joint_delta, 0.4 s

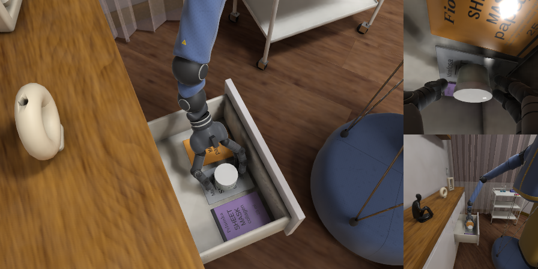R joints 60 30 -123 72 -19 22 -61, 620 -98 45, -18 59 -79, -96 -29 0, 88, tips 0 -56 177, 15 54 178, -15 54 178. Torso joints 689. Camera 766 289 1127, -10 -44 -89, -97 26 -2

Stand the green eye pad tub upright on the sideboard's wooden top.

R499500500501501497500483t500510500i500490500m500490500
